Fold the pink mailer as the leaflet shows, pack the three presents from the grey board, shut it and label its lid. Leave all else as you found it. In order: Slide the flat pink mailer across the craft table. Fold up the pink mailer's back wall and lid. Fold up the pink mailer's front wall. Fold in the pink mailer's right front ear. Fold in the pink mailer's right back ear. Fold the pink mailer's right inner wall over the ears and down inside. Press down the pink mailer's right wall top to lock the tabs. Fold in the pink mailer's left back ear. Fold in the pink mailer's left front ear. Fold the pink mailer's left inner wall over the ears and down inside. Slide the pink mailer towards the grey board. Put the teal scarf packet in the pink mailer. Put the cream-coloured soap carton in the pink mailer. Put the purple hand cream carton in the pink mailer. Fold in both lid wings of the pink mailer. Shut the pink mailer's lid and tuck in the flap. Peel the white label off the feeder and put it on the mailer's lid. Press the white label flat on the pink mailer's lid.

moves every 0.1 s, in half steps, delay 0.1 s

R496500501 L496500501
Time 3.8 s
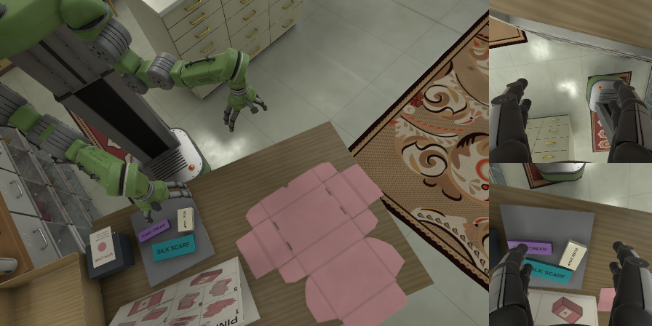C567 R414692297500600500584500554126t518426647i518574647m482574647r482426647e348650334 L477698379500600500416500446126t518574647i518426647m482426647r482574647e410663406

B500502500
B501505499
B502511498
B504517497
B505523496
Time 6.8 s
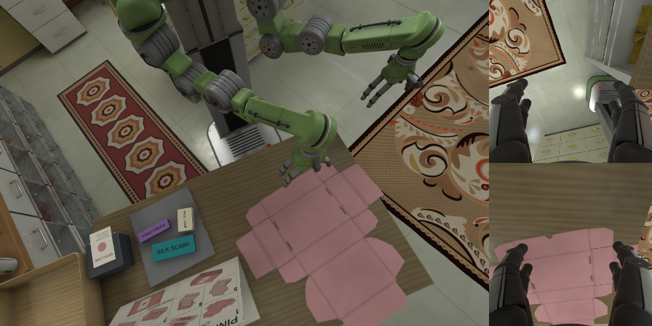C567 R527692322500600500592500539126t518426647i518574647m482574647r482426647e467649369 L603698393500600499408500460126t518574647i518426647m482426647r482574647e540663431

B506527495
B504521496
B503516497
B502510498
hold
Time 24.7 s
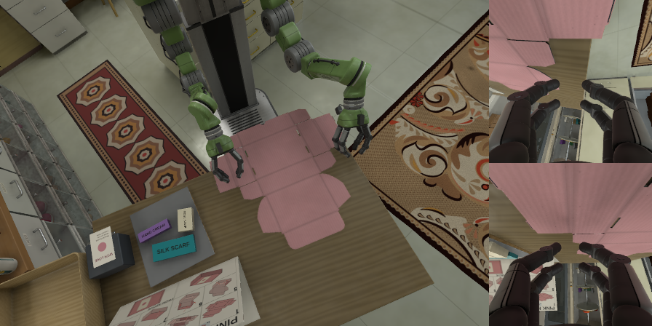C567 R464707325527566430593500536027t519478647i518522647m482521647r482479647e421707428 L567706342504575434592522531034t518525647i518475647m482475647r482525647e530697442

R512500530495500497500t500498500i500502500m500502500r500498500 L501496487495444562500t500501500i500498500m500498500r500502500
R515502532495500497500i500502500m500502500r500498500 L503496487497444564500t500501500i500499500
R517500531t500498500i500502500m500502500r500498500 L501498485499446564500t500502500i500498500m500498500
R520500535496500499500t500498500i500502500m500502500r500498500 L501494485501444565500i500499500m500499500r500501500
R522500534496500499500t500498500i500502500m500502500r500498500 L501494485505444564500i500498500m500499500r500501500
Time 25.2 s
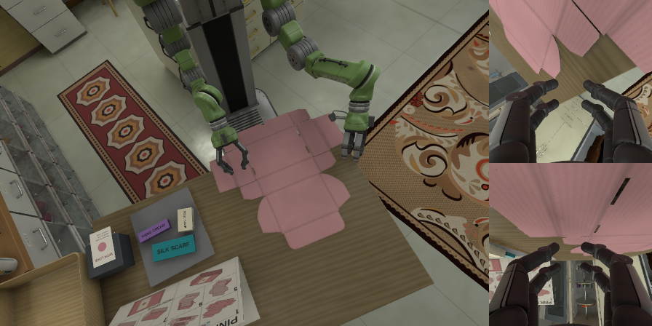C567 R468707332528563428593500536033t519476647i518524647m482524647r482476647e420709434 L568706338496573432540564566038t518527647i518473647m482473647r482527647e533693441

R524500536496500499500t500498500i500502500m500502500r500498500 L503496485507444564500i500499500m500499500
R524498536t500498500i500502500m500502500r500498500 L503496485507446562500t500501500i500499500r500502500
R524500536498500498500t500498500i500502500m500502500r500498500 L501496487507446562500i500499500m500499500
R523500534t500498500i500502500m500502500r500498500 L501494487507444564500t500502500m500498500
R526502535498500498500t500498500i500502500m500503500r500498500 L501496485507444564500t500501500i500499500e514484489
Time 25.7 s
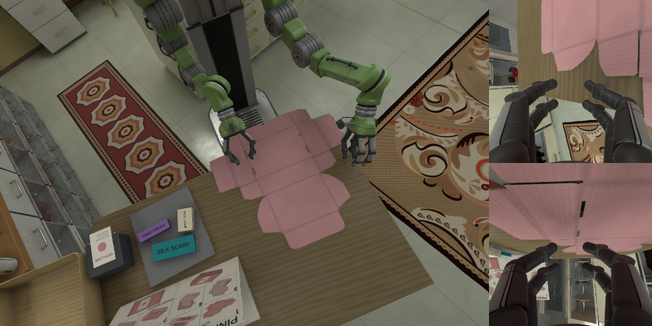C567 R474707341529560426593500536039t519473647i518527647m482527647r482473647e419711441 L568705334488573432466561572041t518528647i518472647m482472647r482529647e536686438

R526500535498500498500i500502500r500498500 L501496485509446563500t500501500i500498500r500501500e512482487
R526500535498500498500t500498500i500502500m500502500r500498500 L501496485512446565500t500501500e514478487
R524500536498498498500i500502500m500502500r500498500 L503492485514446565500m500499500r500502500
R524502536498498498500t500498500i500502500m500502500r500498500 L501496487516446564500t500501500
R523500534498500498500i500502500m500502500r500498500 L501496487517448562500t500502500i500499500m500498500r500502500
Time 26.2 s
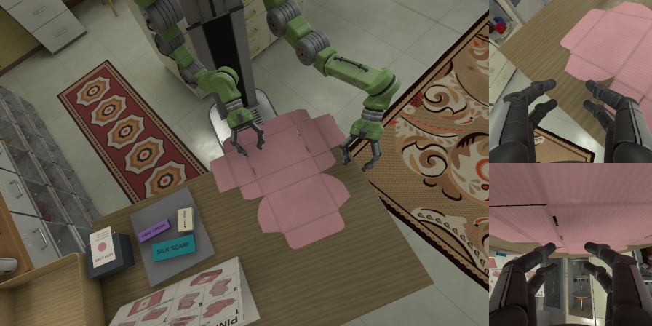C567 R481707350530558424593500537044t519470647i518530647m482530647r482470647e418712445 L569704329480570432412517544044t518530647i518470647m482470647r482530647e540680435

R524502536t500498500i500502500m500502500r500497500 L501496485516448564500t500501500
R524502536i500502500m500502500 L501496485514448565500t500502500i500498500m500498500
R523500534t500497500i500503500m500503500r500497500 L501496487516450566500t500501500r500501500
R521500532m500502500 L501494487518452566500i500498500r500501500
R522504534t500496500i500504500m500504500r500496500 L501494487522452565500t500501500m500499500
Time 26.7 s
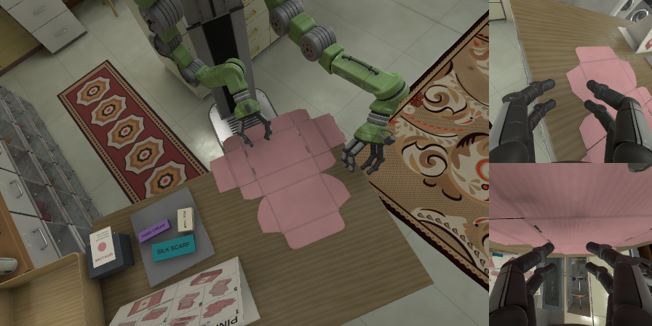C567 R487708358529558424593500536048t519468647i518532647m482532647r482468647e418712447 L570704326472566430407464503048t518532647i518468647m482468647r482531647e543672432

R520510537t500498500i500502500m500502500r500498500 L501496487524452564500r500501500
R520516535t500497500i500504500m500504500r500496500e499500504 L501500484527450562500e516468478
R517518531r500498500e498498502 L499512478529452559500e513480475
R511518522t500497500i500503500m500503500r500497500 L497530474524458548500
R505516513 L495544475518468535500
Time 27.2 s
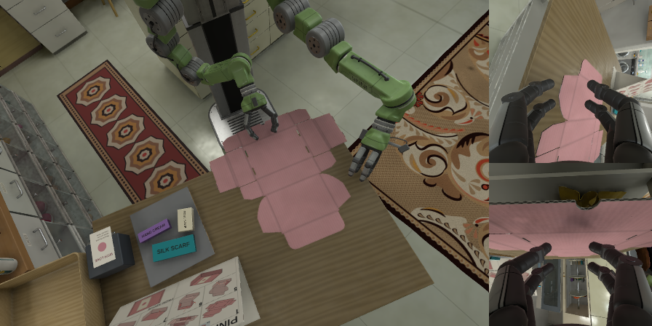C567 R493711367529558424593500536058t519463647i518537647m482537647r482463647e417712449 L570705320464563431455424454050t518533647i518467647m482468647r482532647e547664427

R501520506 L495534485510482518500
R498524502e496500501 L495510495503492505500e499506494
R498522502 L490498500498498498500
R496514503 L479494496496500499500
R498510500e500512500 L463490487492502500500e492506500
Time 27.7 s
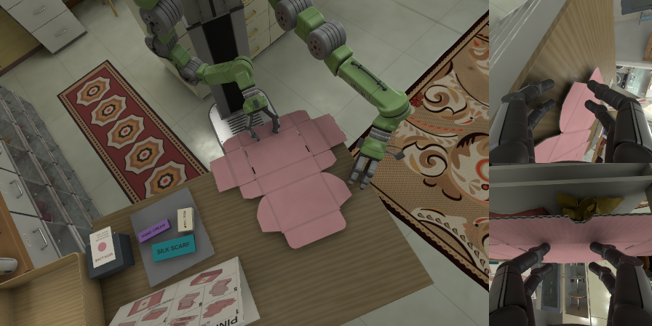C567 R494716368530558424593500536060t519462647i518538647m482538647r482462647e415713451 L569711317465563430470422445050t518533647i518467647m482468647r482532647e548663424

R498502498 L446486479488502501500
R498498498498500500500 L442488477488502501500
R499492496 L451490482490502500500
R503478487494500499500 L471492490494500499500
R510464471491500496500 L489496498
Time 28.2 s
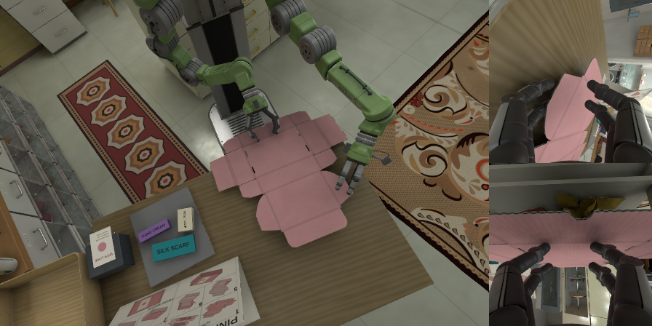C567 R494716367530557423593500536061t519462647i518538647m482538647r482462647e415714451 L557708311464556426470417452050t518533647i518467647m482467647r482532647e541667424

R517466456491500496500
R523480444493500497500 L498496502
R522490440493500497500
R521496443
R513506463
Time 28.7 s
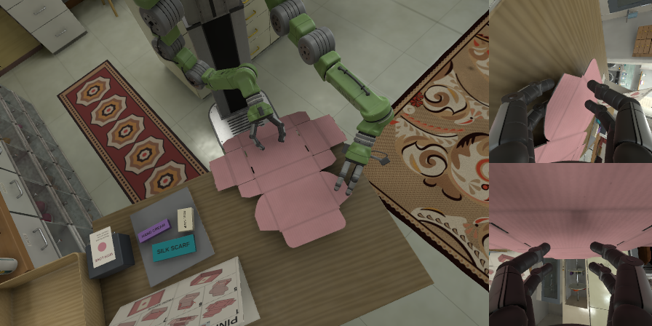C567 R499711356531551420593500536061t519462647i518538647m482538647r482462647e422713445 L557708311464556425470417452050t518533647i518467647m482467647r482532647e540668424

R505518485
R500530498 Lm500500499
R498534500
R498532500
R498534502
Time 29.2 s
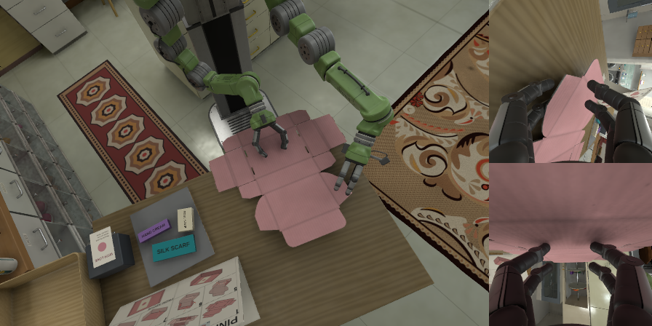C567 R501715350532550419593499536061t518462647i518538647m482538647r482462647e424714443 L557708311464556425470417453050t518533647i518467647m482465646r482532647e540668425

R496534501t500501500 Lm500503500
R496534501t501501500
hold
R498532500503498505500 Lm500503500
L498498500498502500500m500504500
Rt502502500 L493490508487512499500
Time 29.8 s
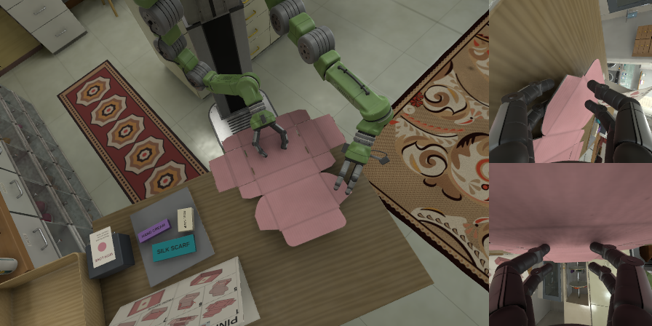C567 R501715350532548418593498536061t517461646i518538646m482538647r482462647e424714444 L557708311464556425470417453050t518533647i518467647m482466647r482532647e541668424

L487482517477522497500m500504499
L479478527468530494500m500504499
Rt502502500i500501501 L472478532464538493500m500504499
L465482536463542489500m500505499
Rt503503500 L459484539463542487500
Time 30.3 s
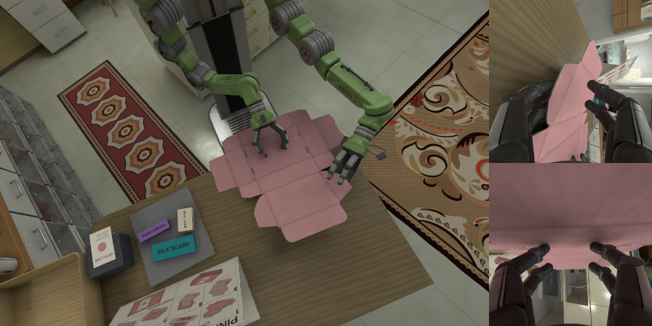C567 R501715350532548418593499536061t518461646i518538646m482538647r482462647e424714444 L552703317448539424457411484050t518533647i518467647m482465647r482532647e542675429

L451492539467544487500m500506499
L447492540467544487500m500507499
R496534501 L451492539466544485500
Rt503504501 L456496542466542483500m500509499
L466494542465538481500
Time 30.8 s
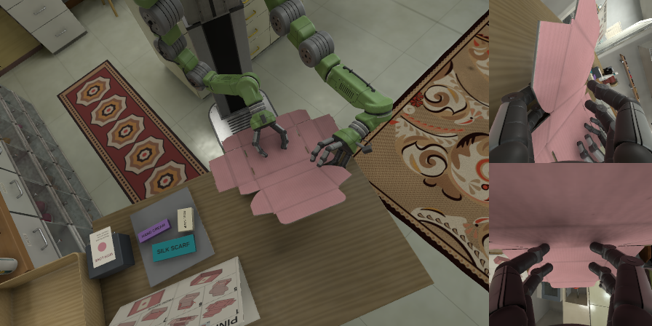C567 R501715350532548418593499536061t518461646i518538646m482538647r482462647e424714444 L539701328426526438447421530050t518533647i518467647m482464647r482532647e543679430

Ri500501502 L472498543463536479500m500510499
L478498541461534480500m500510498
L482500541459530480500m500511498
Ri500501501 L485502538457528480500
L487504535455526481500
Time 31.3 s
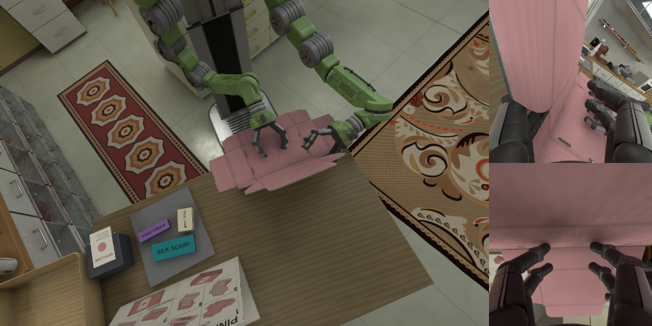C567 R501715350532548418593499536060t518462647i518538647m482538647r482462647e423714444 L533700339415523453449450570050t518533647i518467647m482466646r482532647e543681431

L491510533455524481500m500510499
Rt502504499 L490516531455522481500m500510499
L491518535453522479500
Ri500501500 L490522541453522481500
L488526548453522481500
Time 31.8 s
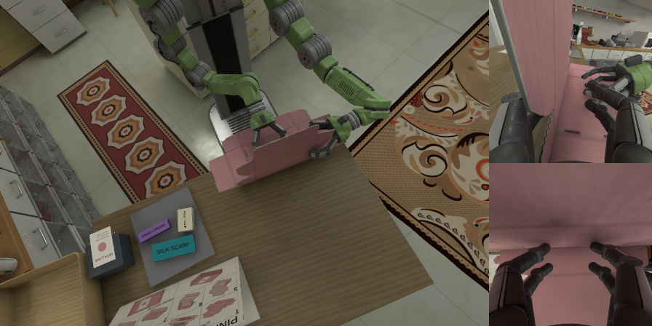C567 R501715350532548419593499537061t518462647i518538647m482538647r482462647e423714444 L530702348410521462460495592050t518533647i518467647m482468647r482532647e542685434

L488528550456520483500
L491522537467514489500
L495512517485508495500
L502496489513496505500
L508484468535486513500m500506499r500501500
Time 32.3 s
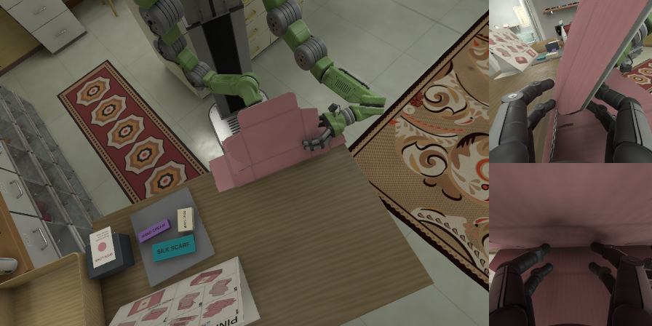C567 R501715350532548418593499536061t518462646i518539646m482538647r482462647e424714444 L528706357408521467473525593050t518533647i518467647m482469647r482532647e540692439

Ri500500501 L509482455539482508500m500504499
Rt503504500 L507492456526484499500t500501500i500499500m500502499
L504506469504488479500m500500499r500501500
L498520482486492462500m500499500
L496532491482496461500m500499500
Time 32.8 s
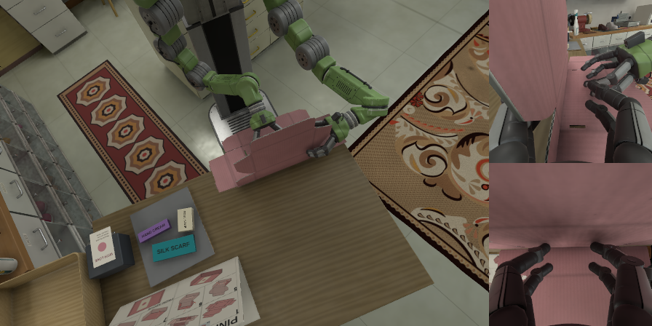C567 R501715350532548418593499536061t518462647i518538646m482538647r482462647e424714444 L530704348412528461462508592051t518533647i518467647m482471646r482533647e541688435

Rt503504500 L499538494486498470500m500498500
Ri500500501 L499540494492498483500m500496501
L499540496
L500536498
L500536498
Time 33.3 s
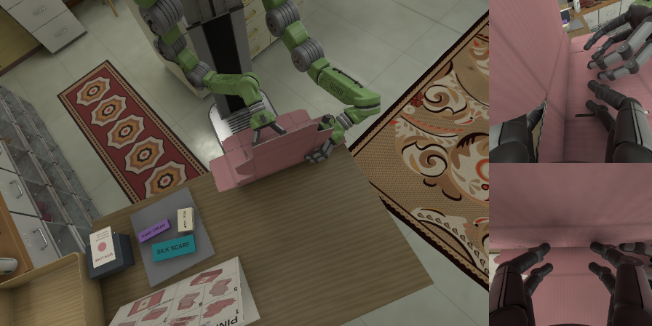C567 R501715350532548418593500537061t519462647i518538647m482538647r482462647e424714444 L530713346421542456464527589052t518534647i518465647m482467646r482534646e537693438

L502538498i500501500m500499500
L502536498
Li500502500
Ri500499500 Lr500502502
Rt502502499
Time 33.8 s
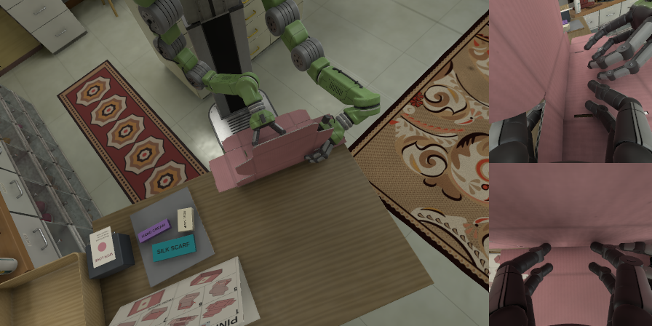C567 R500715351532547418593499536060t519463647i518539647m482538647r482462647e424714444 L529713347420541456463525590053t518534647i518465647m482466647r482533645e537693437

R500530498t501505500i500497500m500497500r500503500
R500504498t500505499i500494499m500494499r500506499 Li500503499r500503502
R497478505507502505500t500513498i500482497m500482497r500518497
R491464535507502503500t500522494i500467491m500469491r500531491
R484466569509502502500t500527491i500462486m500463486r500538486 Lr500503503
R481482592511500504500t500524492i500469487m500469487r500531487 Li500502500
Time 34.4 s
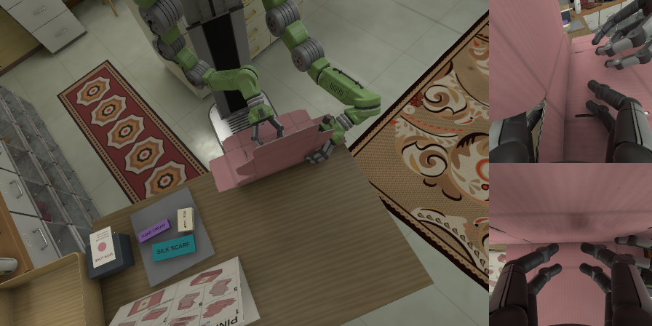C567 R499711354531551419593500536032t519475645i518523644m482522644r482478644e424713444 L530713346420541456463525590052t518534647i518466646m482466647r482534646e537693437

R486492579509500504500t500491505i500514507m500514507r500486507
R494500538t500484507m500519509r500480509
Li500503500
Ri500510502
Rt500499500i500504500 L503506493500500500500r500504502
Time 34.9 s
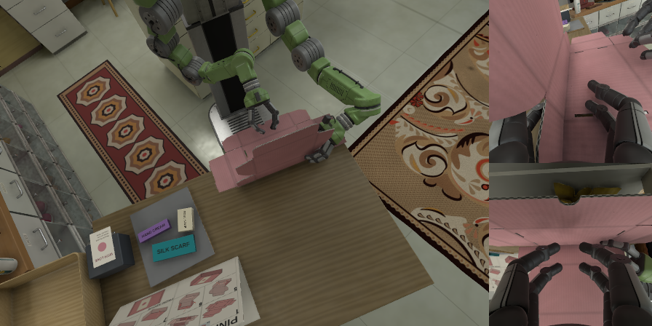C567 R496708369530555422593500536031t519476646i518523647m482523646r482477647e419712449 L530713346420541456463525590052t518534647i518466647m482466647r482533646e538692437

Rm500502500r500499500
Rt500499500
hold
L495508505
R496500519t500504500i500496500m500496500r500504500 L495514505r500499500
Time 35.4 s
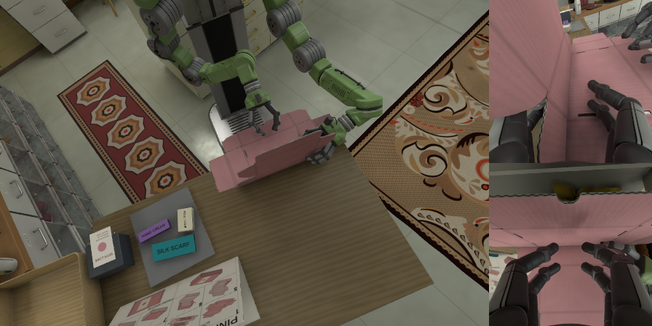C567 R496709368529556422593500535034t519475646i518525646m482525647r482475647e419712449 L530713345420541457463523590051t518534647i518467647m482466647r482537648e538692437

R491502563t500504499i500494498m500494498r500507498 L495532505495500495500r500499500
R487506603502500502500t500500501i500499500m500499500r500501500 L493544508494500493500r500499500
R491510612t500503500i500496500m500496500r500504500 L493548508496500493500r500498500
R501526594t500508501i500493501m500493501r500507501
R513558561t500504499i500497499m500496499r500504499
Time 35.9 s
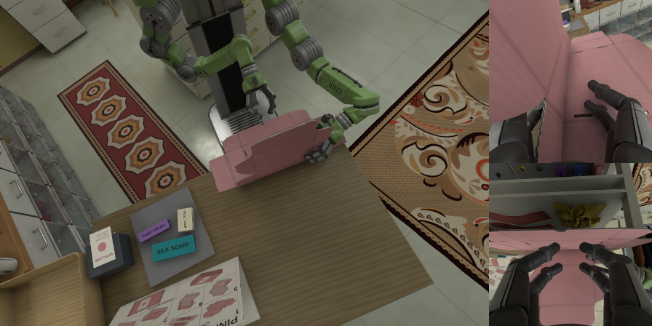C567 R494709390529556422593500536027t519478647i518521646m482521646r482479646e412712453 L529713347421541455464527589052t518534647i518466647m482466647r482530646e537693438

R518578527t500509497i500488496m500487496r500513496 Lr500505502
R517562494t500503500i500498500m500497500r500503500 Lr500505502
R518532470i500498501m500498501r500502501 Lr500505503
R521512453t500501501i500500502m500500502r500500502 L500544500r500506503
R521496446t500504501i500498501m500497501r500503501
